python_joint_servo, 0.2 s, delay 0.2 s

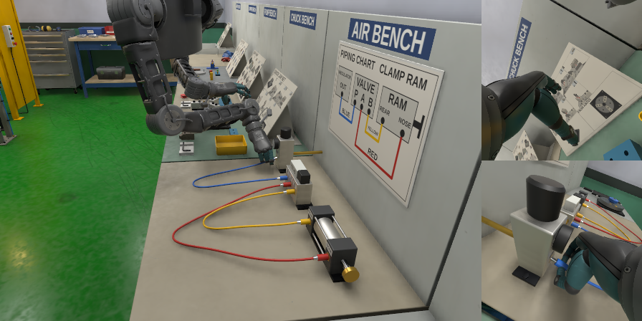R joints 13 6 -64 88 -25 -96 125, 403 6 874, 24 15 -96, 54 -84 0, 2, tips 19 34 106, 18 57 108, 6 45 62, -11 44 56. L joints -53 24 -41 132 84 92 -102, 170 259 1023, 25 65 -71, -75 -34 -57, 96, tips 15 12 123, 21 -106 124, 4 -106 125, -13 -107 122. Torso joints 536. Base. Camera 710 -1111 1445, -32 84 -44, 93 36 1
right.servo_j([0.222, 0.097, -1.118, 1.537, -0.444, -1.668, 2.176])
right.gripper.move(0.002)
right.move_thumb(0.019, 0.034, 0.106)
right.move_index(0.018, 0.057, 0.108)
right.move_middle(0.006, 0.045, 0.062)
right.move_ring(-0.011, 0.044, 0.056)
left.servo_j([-0.927, 0.415, -0.709, 2.303, 1.461, 1.605, -1.786])
left.gripper.move(0.096)
left.move_thumb(0.015, 0.012, 0.123)
left.move_index(0.021, -0.106, 0.124)
left.move_middle(0.004, -0.106, 0.125)
left.move_ring(-0.013, -0.107, 0.122)
torso.move(0.536)
base.move(0.000, 0.000, 0.000)

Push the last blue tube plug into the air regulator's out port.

right.servo_j([0.228, 0.080, -1.111, 1.521, -0.446, -1.677, 2.182])
right.gripper.move(0.001)
right.move_thumb(0.022, 0.056, 0.092)
right.move_index(0.023, 0.035, 0.091)
left.servo_j([-0.926, 0.416, -0.706, 2.305, 1.463, 1.603, -1.788])
